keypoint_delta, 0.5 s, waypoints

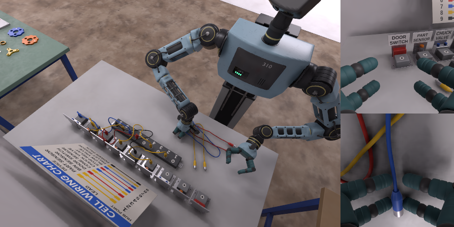R 134 938 481, 0 100 0, -70 0 -72, 11, tips 19 -13 109, 19 14 109, -19 14 109, -19 -14 109. L 328 787 231, -67 27 -69, -71 0 70, 48, tips 19 32 116, 19 -32 116, -19 -32 116, -19 32 115. Base. Camera 930, 5 84 54, 100 -6 0

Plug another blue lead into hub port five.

R500504499492499493507499508t500508500i500492500m500501500r500499500 L500500500497500503503500497t500500500i500499500m500500499r500502500 B500500500
